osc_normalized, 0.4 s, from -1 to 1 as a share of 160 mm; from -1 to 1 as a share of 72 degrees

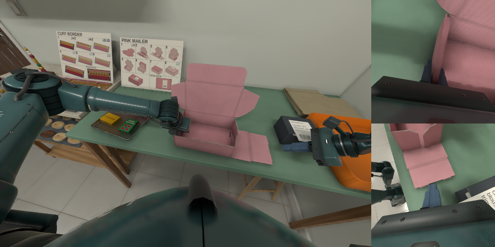R 401 -341 65, 35 58 -74, 93 -33 19, 0. L 491 68 21, 44 -9 -89, -16 -99 2, 9. Base. Head 5 46. Camera 110 7 461, 69 6 -72, 9 -100 0

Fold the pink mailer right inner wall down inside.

[0.050, 0.077, -0.073, -0.023, 0.004, 0.018, 1.00, 0.000, 0.012, 0.143, -0.068, 0.009, 0.000, 1.00, 0.000, 0.000, 0.000, 0.000, 0.000]
